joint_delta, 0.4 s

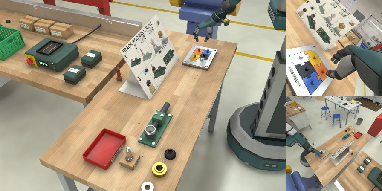R joints -97 47 111 -20 4, -24 569 105, -5 9 -99, -6 99 9, 34, tips 15 23 124, 24 72 125, 7 72 126. Torso joints 778. Base. Camera -1499 648 961, 73 15 -67, 16 -99 -4

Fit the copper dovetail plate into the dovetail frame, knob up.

R503357635511497528t500485500i500514500m500514500 B500500500
